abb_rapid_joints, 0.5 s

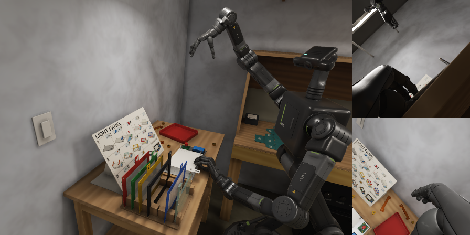R joints 130 20 -75 54 -97 104 -147, 519 -161 574, 0 0 -100, 100 0 0, 96, tips 15 -12 123, 21 106 124, 4 106 125, -13 107 122, -28 104 102. L joints 26 29 -71 83 -116 -56 131, 493 38 32, 94 -31 -12, -2 31 -95, 0, tips 16 -41 123, 25 -54 125, 4 -51 124, -12 -48 119, -27 -49 109. Torso joints 359. Base. Camera 531 959 656, 9 -92 -37, -99 -12 6
T_ROB_R: MoveAbsJ [130.2,20.4,-75.4,53.6,-97.3,104.0,-147.3], vmax, fine, tool0;
T_ROB_R: g_MoveTo 96.0;
T_ROB_R: Set_thumb [14.9,-12.0,123.1];
T_ROB_R: Set_index [21.1,105.6,124.2];
T_ROB_R: Set_middle [3.9,106.3,125.3];
T_ROB_R: Set_ring [-12.5,106.7,121.6];
T_ROB_R: Set_little [-28.1,104.4,102.2];
T_ROB_L: MoveAbsJ [26.0,28.7,-71.4,83.1,-115.8,-55.9,131.4], vmax, fine, tool0;
T_ROB_L: g_MoveTo 0.0;
T_ROB_L: Set_thumb [16.1,-41.3,123.3];
T_ROB_L: Set_index [24.7,-54.0,124.9];
T_ROB_L: Set_middle [3.5,-51.4,124.3];
T_ROB_L: Set_ring [-11.8,-47.7,119.1];
T_ROB_L: Set_little [-27.0,-49.4,108.6];
Set_torso [358.7];
Set_base [0.0,0.0,0.0];

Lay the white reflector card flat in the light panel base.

T_ROB_R: MoveAbsJ [130.2,20.4,-75.4,53.5,-97.3,104.0,-147.4], vmax, fine, tool0;
T_ROB_L: MoveAbsJ [26.1,28.6,-71.6,83.4,-115.4,-54.1,130.2], vmax, fine, tool0;
T_ROB_L: Set_thumb [16.2,-66.1,111.2];
T_ROB_L: Set_index [19.7,-37.1,116.9];
T_ROB_L: Set_middle [3.9,-47.6,122.6];
T_ROB_L: Set_ring [-11.3,-44.5,117.6];
T_ROB_L: Set_little [-27.2,-49.0,108.8];
Set_base [0.1,0.0,0.0];
